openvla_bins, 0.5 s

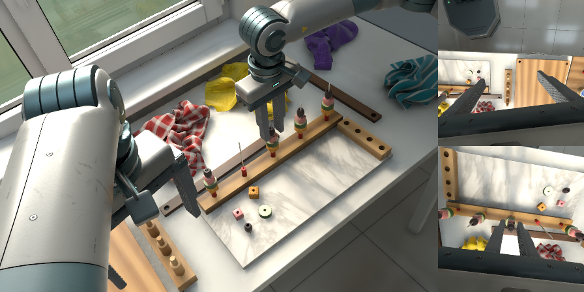R 119 -35 869, 16 64 75, -81 52 -27, 29. L -88 133 539, 15 64 76, -69 61 -38, 128. Camera 780, -15 -64 -76

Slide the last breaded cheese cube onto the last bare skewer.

132 163 105 147 155 165 59 128 128 128 128 128 128 255
